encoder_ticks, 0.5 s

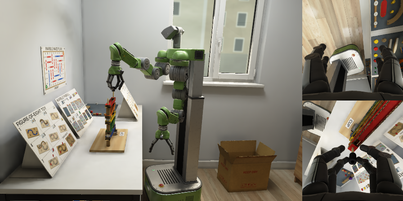R joints -43 79 28 8 64 -157 82, 535 200 1096, 3 -6 -100, 89 45 0, 36, tips 18 -26 147, 18 26 147, -18 16 148, -18 -17 149. L joints 51 -23 20 115 120 147 -134, 246 398 705, 0 0 -100, 91 -41 0, 126, tips 18 74 147, 18 -74 147, -18 -74 147, -18 74 147. Torso joints 612. Base. Camera 676 1691 1350, -25 -94 -22, -97 25 4
1561,2949,2367,2139,2772,259,2983,36,18,-26,147,18,26,147,-18,16,148,-18,-17,149,2623,1787,2279,3359,3416,3726,521,126,18,74,147,18,-74,147,-18,-74,147,-18,74,147,612,0,0,2048

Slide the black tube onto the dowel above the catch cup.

1560,2931,2382,2141,2769,262,2981,36,18,-26,147,18,26,147,-18,6,145,-18,-6,145,2623,1787,2278,3359,3416,3726,521,126,18,74,147,18,-74,147,-18,-74,147,-18,74,147,612,0,0,2048
